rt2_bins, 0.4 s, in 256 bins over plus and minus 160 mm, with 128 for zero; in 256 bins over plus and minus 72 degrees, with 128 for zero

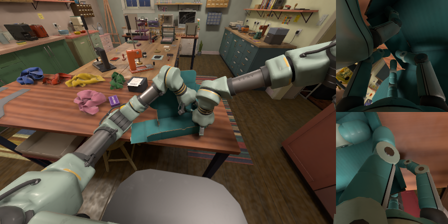R 486 -94 22, 16 -4 -99, -54 -84 -5, 17, tips 0 4 138, 22 11 148, -13 16 145. L 561 -76 82, 16 -60 -78, -22 75 -62, 17, tips 0 18 146, 14 -4 147, -16 -5 146. Base. Camera 109 11 469, 72 11 -68, 14 -99 0

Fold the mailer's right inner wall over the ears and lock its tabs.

0 128 128 128 128 128 128 251 128 128 128 128 128 128 128 128 128 126 129 129 128 128 128 217 128 128 128 130 128 128 128 124 128 128 128 128
